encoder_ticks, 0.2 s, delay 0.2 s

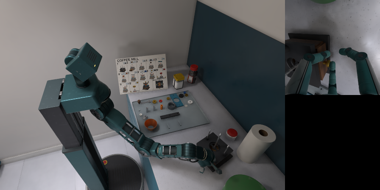R joints 40 46 84 29 -82 162, 585 -307 47, 26 10 -96, -95 19 -24, 32, tips 0 -16 153, 26 15 153, -24 14 152. Torso joints 592. Base. Camera 191 -666 991, 13 72 -68, 98 -21 -4
2502,2567,3003,2380,1111,3896,32,0,-16,153,26,15,153,-24,14,152,592,0,0,2048

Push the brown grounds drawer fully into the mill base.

2513,2567,3027,2387,1088,3899,32,0,-16,153,26,15,152,-24,14,153,592,0,0,2048
